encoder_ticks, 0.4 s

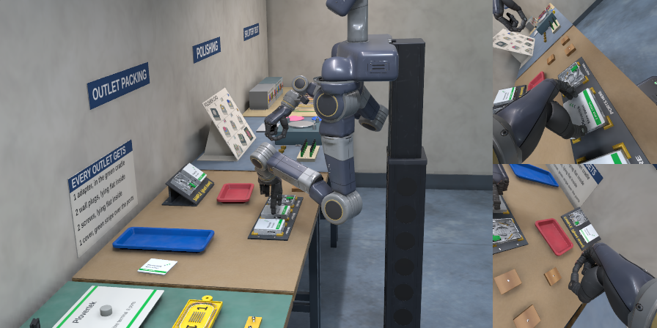R joints -69 -54 102 110 81 -81 -37, 346 -397 171, 1 0 -100, 87 49 0, 0, tips 18 39 106, 19 51 107, 6 43 69, -10 41 61, -21 40 55. L joints -26 1 -3 106 32 -86 -56, 299 -38 39, 1 -1 -100, -1 100 -1, 66, tips 14 -6 125, 24 -85 125, 7 -89 125, -10 -42 56, -22 -42 51. Torso joints 620. Base. Camera -10 1887 756, 20 -94 -28, -98 -19 -4
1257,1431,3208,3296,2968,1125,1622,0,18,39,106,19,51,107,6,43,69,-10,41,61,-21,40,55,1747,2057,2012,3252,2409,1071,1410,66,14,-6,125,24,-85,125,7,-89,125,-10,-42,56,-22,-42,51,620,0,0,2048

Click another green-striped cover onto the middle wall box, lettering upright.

1253,1429,3210,3293,2969,1125,1624,0,17,41,105,19,50,106,6,43,69,-10,42,61,-21,40,55,1748,2049,2012,3221,2408,1100,1392,51,17,-36,121,22,-73,125,6,-75,123,-10,-42,56,-21,-41,52,619,0,0,2048
